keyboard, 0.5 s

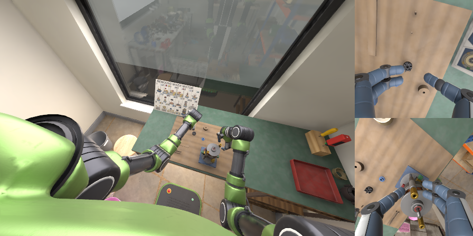R 292 736 302, 4 99 -10, 36 -11 -92, 34, tips 0 -26 145, 12 26 146, -12 25 146. L 121 838 505, 0 100 -3, 17 3 98, 35, tips 0 27 130, 12 -26 131, -12 -26 131. Base. Camera 947, 0 82 57, 100 0 0

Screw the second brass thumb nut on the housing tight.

R> d2 r1 s29 q35 x1 L> x1
